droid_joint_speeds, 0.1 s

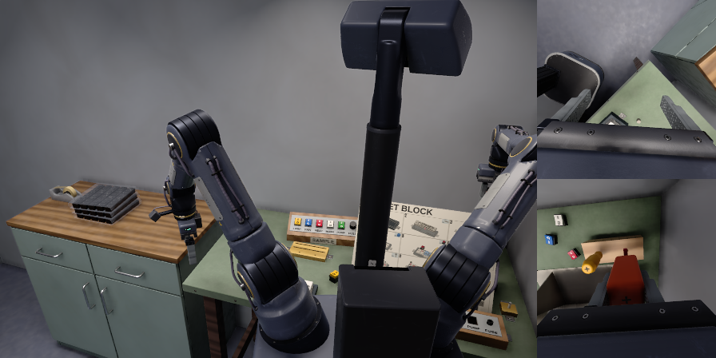R joints 36 40 22 56 -33 82 0, 531 -492 258, -1 1 -100, -27 -96 0, 42. L joints 32 15 -9 107 -17 47 -97, 331 471 180, 0 0 -100, 92 40 0, 110. Torso joints 576. Base. Camera -610 127 877, 90 9 -43, 8 -100 -3

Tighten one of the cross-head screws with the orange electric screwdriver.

[-0.24, -0.09, -0.03, -0.61, 0.03, 0.66, -0.14, 0.71, 0.00, 0.00, 0.00, 0.00, 0.00, 0.00, 0.00, 0.00, 0.000, 0.000, 0.000, 0.00]
